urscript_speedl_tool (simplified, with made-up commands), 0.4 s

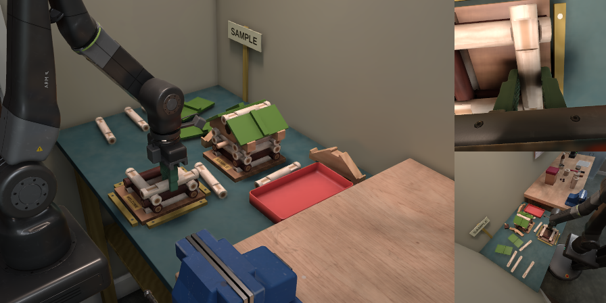R -146 674 952, 0 100 0, 57 0 -82, 25. Base. Camera 743, -1 52 85, 100 1 0

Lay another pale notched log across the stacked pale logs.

speedl(in_tool([0.000, 0.001, 0.005, -0.01, 0.01, 0.00]), a=5)
rq_move(147)
set_base([0.000, 0.000, 0.000])
